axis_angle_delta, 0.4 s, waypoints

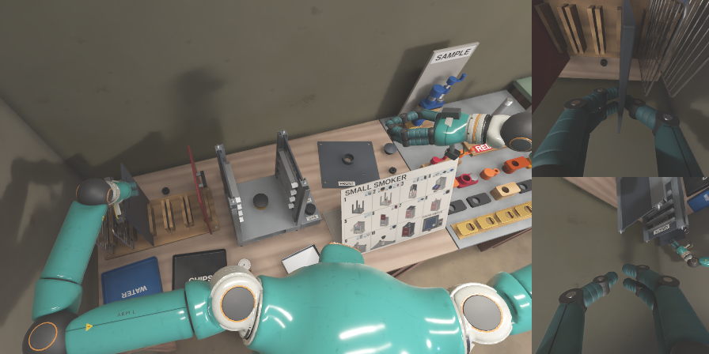R 419 -101 551, 44 75 -49, -87 50 -1, 6, tips 0 -12 145, 12 11 146, -12 11 147. L 347 618 263, 47 17 -87, -33 94 0, 0, tips 0 9 144, 12 -8 146, -12 -7 146. Base. Camera -69 170 1109, 51 3 -86, 6 -100 1

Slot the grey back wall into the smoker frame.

right position: 0.0 0.0 0.0; gripper: 0.6; thumb: 0.0 0.0 0.0; index: 0.0 0.0 0.0; middle: 0.0 0.0 0.0
left position: 1.2 -3.2 14.3; rotation: 0.02 -0.11 -0.99 10.4; thumb: 0.0 -3.1 -2.1; index: 0.0 2.6 -1.4; middle: 0.0 2.4 -1.4
